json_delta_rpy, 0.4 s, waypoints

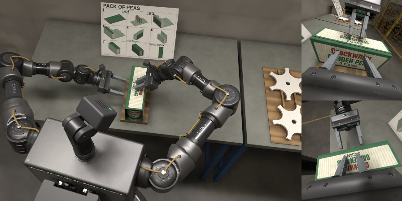R 534 -31 1029, -12 70 -71, 99 17 0, 27. L 522 43 988, 16 -92 -35, -99 -17 0, 73. Base. Camera -238 -262 2227, 50 10 -86, 27 -96 4

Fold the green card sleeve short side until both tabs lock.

{"right": {"position": {"x": 8.4, "y": -52.5, "z": 53.2}, "rotation": {"roll": -0.4, "pitch": -0.2, "yaw": -0.1}, "grip": 0.79}, "left": {"position": {"x": -10.4, "y": 59.4, "z": 44.4}, "rotation": {"roll": 8.2, "pitch": 1.6, "yaw": 0.2}, "grip": 1.00}}
